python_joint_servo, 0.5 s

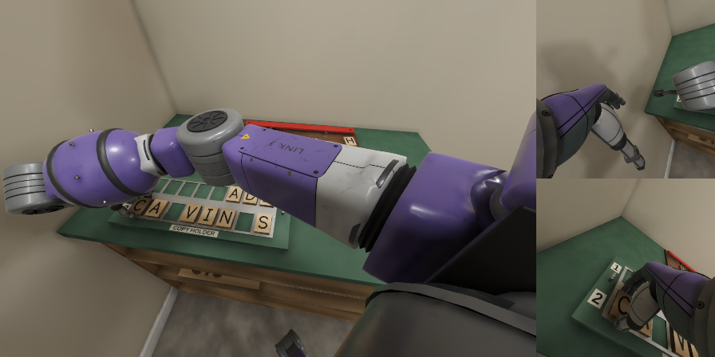R joints 108 -5 -96 59 51 -96 115, 604 39 36, 1 1 -100, 66 -76 0, 49, tips 14 14 124, 24 78 125, 6 78 125, -11 43 56. L joints 83 39 -16 114 47 -115 30, 525 251 247, 0 0 -100, -100 0 0, 96, tips 15 12 123, 21 -106 124, 4 -106 125, -13 -107 122. Torso joints 417. Base. Head -40 47. Camera 152 -51 448, 52 -44 -73, -64 -76 0
right.servo_j([1.886, -0.085, -1.671, 1.022, 0.882, -1.672, 2.000])
right.gripper.move(0.049)
right.move_thumb(0.014, 0.014, 0.124)
right.move_index(0.024, 0.078, 0.125)
right.move_middle(0.006, 0.078, 0.125)
right.move_ring(-0.011, 0.043, 0.056)
left.servo_j([1.446, 0.677, -0.284, 1.982, 0.817, -2.010, 0.521])
left.gripper.move(0.096)
left.move_thumb(0.015, 0.012, 0.123)
left.move_index(0.021, -0.106, 0.124)
left.move_middle(0.004, -0.106, 0.125)
left.move_ring(-0.013, -0.107, 0.122)
torso.move(0.417)
base.move(0.000, 0.000, 0.000)
head.move(-0.701, 0.822)

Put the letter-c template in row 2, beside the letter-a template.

right.servo_j([1.905, -0.070, -1.658, 1.048, 0.889, -1.688, 1.988])
right.gripper.move(0.055)
right.move_thumb(0.014, 0.010, 0.124)
right.move_index(0.024, 0.080, 0.126)
right.move_middle(0.006, 0.080, 0.126)
